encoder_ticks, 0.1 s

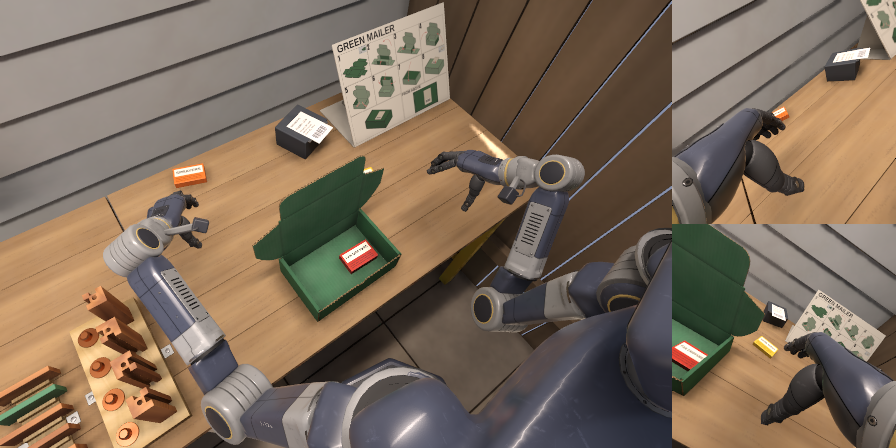R joints -17 22 42 123 24 -103 -26, 452 -202 198, 16 22 -96, 94 25 22, 96, tips 15 -12 123, 21 104 125, 4 106 125, -13 107 122, -28 105 102. L joints 47 49 -32 65 57 -71 -23, 622 356 141, 11 -27 -96, -97 17 -16, 84, tips 15 2 124, 21 -96 126, 3 -97 125, -12 -96 121, -28 -97 106. Torso joints 622. Base. Camera 118 305 896, 43 -27 -86, -43 -90 7
1850,2293,2524,3448,2319,872,1753,96,15,-12,123,21,104,125,4,106,125,-13,107,122,-28,105,102,2582,2602,1680,2792,2694,1243,1784,84,15,2,124,21,-96,126,3,-97,125,-12,-96,121,-28,-97,106,622,0,0,2048

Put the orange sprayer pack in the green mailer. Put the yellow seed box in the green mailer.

1852,2291,2526,3450,2323,870,1752,96,15,-12,123,21,106,125,4,106,125,-13,107,122,-29,105,102,2584,2600,1679,2799,2692,1241,1787,84,15,2,124,21,-96,126,4,-97,125,-12,-97,121,-28,-98,106,622,44,31,1979
